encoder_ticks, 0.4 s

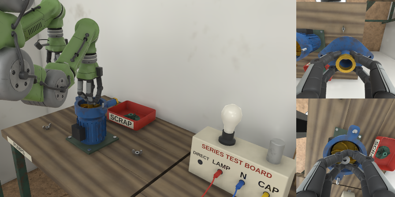R joints -29 -11 59 66 116 152 129, 446 0 173, 1 0 -100, 96 27 0, 0, tips 19 0 142, 18 7 147, -18 4 144, -18 -4 147. L joints 3 -28 91 52 65 -153 -32, 464 218 230, 1 -2 -100, 5 100 -2, 19, tips 20 17 146, 18 -18 146, -18 -16 146, -18 17 145. Torso joints 814. Base. Camera -141 -732 576, 73 57 -39, 63 -78 4
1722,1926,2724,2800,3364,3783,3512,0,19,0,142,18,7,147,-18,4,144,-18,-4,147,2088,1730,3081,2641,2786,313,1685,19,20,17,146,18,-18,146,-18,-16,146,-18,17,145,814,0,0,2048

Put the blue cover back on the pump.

1722,1921,2733,2793,3367,3782,3438,30,18,-23,146,18,23,146,-18,23,146,-18,-23,146,2088,1726,3091,2637,2791,307,1690,4,16,-18,125,23,32,108,-13,32,109,-13,-30,107,814,0,0,2048
